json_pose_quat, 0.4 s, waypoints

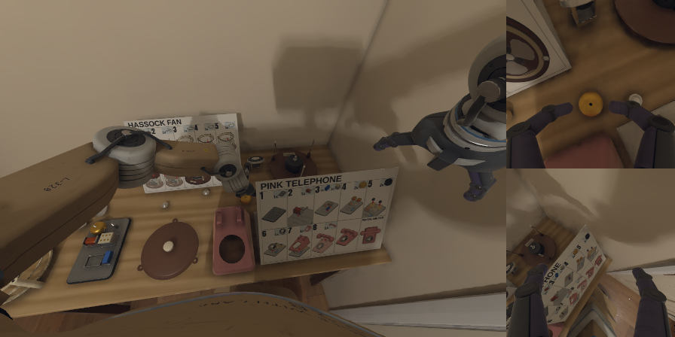R 323 -271 1220, 37 -37 -85, -71 -71 0, 126, tips 0 -74 146, 0 74 147. L 478 70 846, 39 -6 -92, -18 -98 -1, 49, tips 0 33 131, 0 -32 132. Base. Camera 94 6 1461, 64 6 -77, 9 -100 0
{"right": {"position": [0.323, -0.271, 1.220], "rotation": [0.104, 0.888, -0.368, 0.254], "gripper": 0.126, "thumb": [0.000, -0.074, 0.146], "index": [0.000, 0.074, 0.147]}, "left": {"position": [0.478, 0.070, 0.846], "rotation": [0.015, 0.976, -0.089, 0.199], "gripper": 0.049, "thumb": [0.000, 0.033, 0.131], "index": [0.000, -0.032, 0.132]}, "base": [0.000, 0.000, 0.000]}

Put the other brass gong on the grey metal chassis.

{"right": {"position": [0.323, -0.272, 1.220], "rotation": [0.105, 0.888, -0.368, 0.254]}, "left": {"position": [0.478, 0.070, 0.804], "rotation": [0.015, 0.975, -0.089, 0.201], "gripper": 0.040, "thumb": [0.000, 0.029, 0.130], "index": [0.000, -0.027, 0.131]}, "base": [0.000, -0.001, -0.001]}
